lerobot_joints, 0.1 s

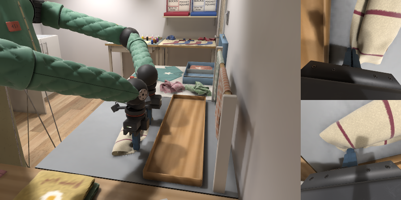R joints 87 55 -112 104 -99 67 -118, 736 -338 16, 0 0 -100, 19 98 0, 0. L joints 73 13 -93 87 -107 82 -20, 753 -142 14, 1 0 -100, -99 10 -1, 2. Torso joints 716. Base. Camera 875 -1063 494, -11 92 -38, 99 12 -1
{"right_j1.pos": 87.3, "right_j2.pos": 54.8, "right_j3.pos": -112.3, "right_j4.pos": 103.6, "right_j5.pos": -98.6, "right_j6.pos": 66.6, "right_j7.pos": -117.8, "right_grip.pos": 0, "left_j1.pos": 73.1, "left_j2.pos": 13.1, "left_j3.pos": -93.2, "left_j4.pos": 86.8, "left_j5.pos": -107.0, "left_j6.pos": 81.7, "left_j7.pos": -20.5, "left_grip.pos": 2, "t1.pos": 715.6, "forward.pos": 0.0, "left.pos": 0.0, "turn_left.pos": 0.0}

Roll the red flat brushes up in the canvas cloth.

{"right_j1.pos": 87.0, "right_j2.pos": 54.9, "right_j3.pos": -112.4, "right_j4.pos": 103.8, "right_j5.pos": -99.0, "right_j6.pos": 66.0, "right_j7.pos": -117.6, "right_grip.pos": 1, "left_j1.pos": 73.0, "left_j2.pos": 13.2, "left_j3.pos": -93.2, "left_j4.pos": 87.0, "left_j5.pos": -107.0, "left_j6.pos": 81.7, "left_j7.pos": -20.3, "left_grip.pos": 0, "t1.pos": 715.3, "forward.pos": 0.0, "left.pos": 0.0, "turn_left.pos": 0.0}
